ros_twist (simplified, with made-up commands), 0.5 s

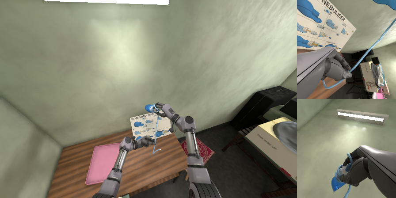R 750 7 506, 48 73 -49, 37 34 87, 27, tips 15 25 125, 22 65 125, 5 68 126, -12 43 56, -28 40 51. L 621 4 279, -10 -99 -7, -88 6 47, 0, tips 14 -37 126, 21 -53 126, 5 -51 127, -12 -43 56, -28 -40 51. Base. Head 6 40. Camera 245 9 1028, 76 8 -64, 10 -99 0

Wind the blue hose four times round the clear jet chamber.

right_twist: {linear: {x: -0.093, y: 0.024, z: 0.054}, angular: {x: 0.92, y: 0.43, z: 0.37}}
right_gripper: {position: 0.012}
right_thumb: {thumb_x: 0.000, thumb_y: 0.000, thumb_z: 0.000}
right_index: {index_x: 0.000, index_y: 0.000, index_z: 0.000}
right_middle: {middle_x: 0.000, middle_y: 0.000, middle_z: 0.000}
right_ring: {ring_x: 0.000, ring_y: 0.000, ring_z: 0.000}
right_little: {little_x: 0.000, little_y: 0.000, little_z: 0.000}
left_twist: {linear: {x: 0.003, y: 0.027, z: -0.007}, angular: {x: -0.15, y: -0.15, z: 0.15}}
left_gripper: {position: 0.000}
left_thumb: {thumb_x: 0.000, thumb_y: 0.000, thumb_z: 0.000}
left_index: {index_x: 0.000, index_y: 0.000, index_z: 0.000}
left_middle: {middle_x: 0.000, middle_y: 0.000, middle_z: 0.000}
left_ring: {ring_x: 0.000, ring_y: 0.000, ring_z: 0.000}
left_little: {little_x: 0.000, little_y: 0.000, little_z: 0.000}
cmd_vel: {linear: {x: 0.000, y: 0.000}, angular: {z: 0.000}}
head: {pan: 0.00, tilt: 0.00}
